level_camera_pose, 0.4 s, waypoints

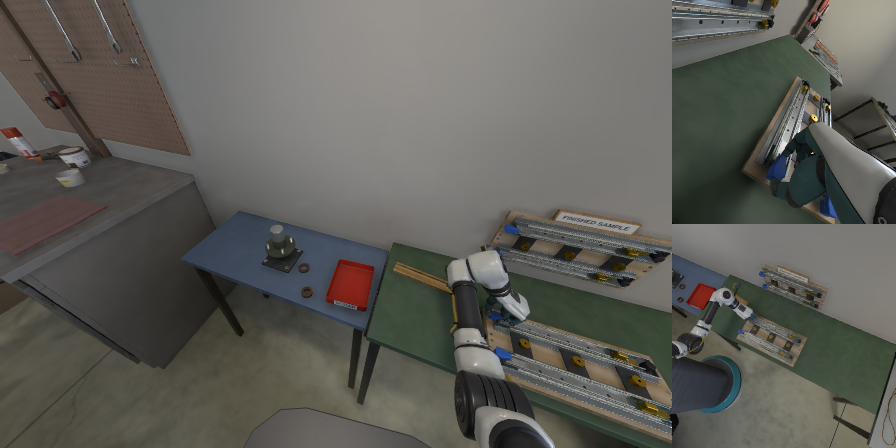R 487 645 344, 0 100 0, 93 0 -37, 18, tips 15 24 124, 15 72 125, 6 43 67, -9 40 60, -21 39 54. Base. Camera 698, 0 64 77, 100 0 0
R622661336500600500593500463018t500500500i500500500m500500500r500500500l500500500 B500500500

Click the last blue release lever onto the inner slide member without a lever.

R622659336500600500593500463003t502521494i503479494m500500497r500501497l500501498
